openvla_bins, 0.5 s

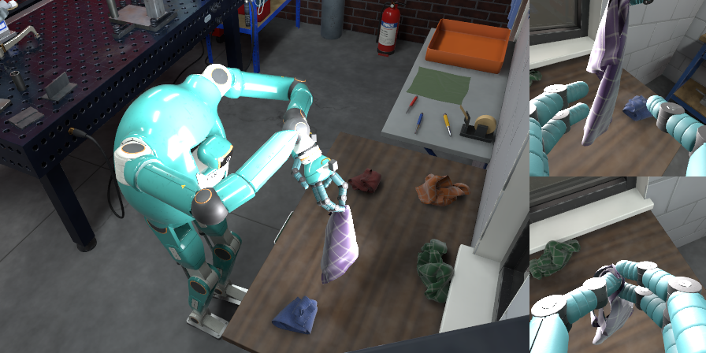R 202 79 1224, 51 85 11, -73 50 -46, 0, tips 0 -5 142, 12 6 145, -12 5 144. L 155 19 1386, 25 88 -41, -94 13 -31, 55, tips 0 37 146, 12 -35 147, -12 -35 147. Base. Camera 2078, -4 -71 -70

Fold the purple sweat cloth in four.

128 129 128 128 132 134 0 128 128 128 128 128 128 128 128 128 130 128 127 126 128 128 112 128 128 128 128 128 128 128 128 128 128 128 128
